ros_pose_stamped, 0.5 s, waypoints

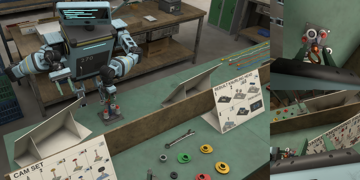R 560 -334 335, 71 3 -70, 5 -100 0, 50. L 522 -74 147, -1 0 -100, 100 8 -1, 52. Base. Camera 1640 -552 1130, -69 41 -60, 51 86 0
right_pose: {position: {x: 0.5599, y: -0.3336, z: 0.3355}, orientation: {x: -0.923, y: -0.021, z: -0.385, w: 0.008}}
right_gripper: {position: 0.0505}
left_pose: {position: {x: 0.5218, y: -0.0743, z: 0.1472}, orientation: {x: -0.677, y: -0.736, z: 0.003, w: 0.004}}
left_gripper: {position: 0.0521}
base: {forward: 0.0000, left: 0.0000, turn_left: 0.000}

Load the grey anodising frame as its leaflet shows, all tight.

right_pose: {position: {x: 0.5598, y: -0.3341, z: 0.3352}, orientation: {x: -0.923, y: -0.021, z: -0.385, w: 0.008}}
left_pose: {position: {x: 0.5217, y: -0.0747, z: 0.1473}, orientation: {x: -0.678, y: -0.735, z: 0.003, w: 0.005}}
left_gripper: {position: 0.0150}
base: {forward: -0.0001, left: 0.0000, turn_left: 0.000}
